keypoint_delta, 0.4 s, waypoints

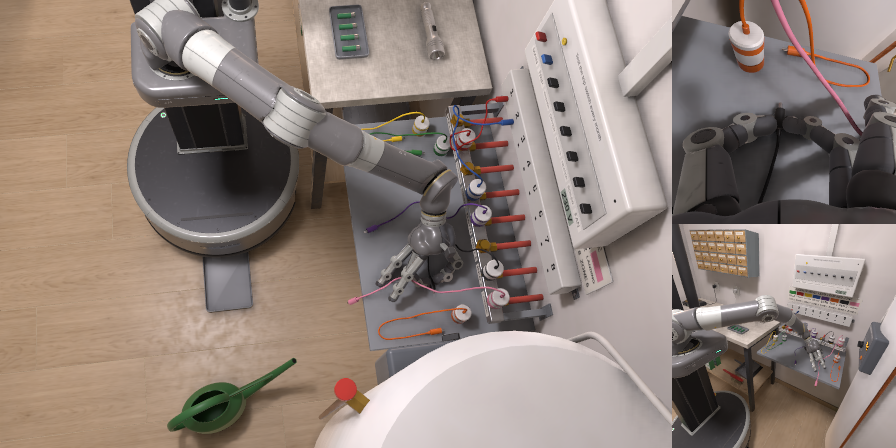R 335 1587 371, 6 70 -71, -97 -13 -21, 6, tips 0 -21 157, 30 109 169, 0 8 160, -30 120 160. Base. Camera 1597, 6 95 31, 100 -6 0

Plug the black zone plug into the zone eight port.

R496496504498499499510501501t500520488i500490506m500471478r500492506 B500500500
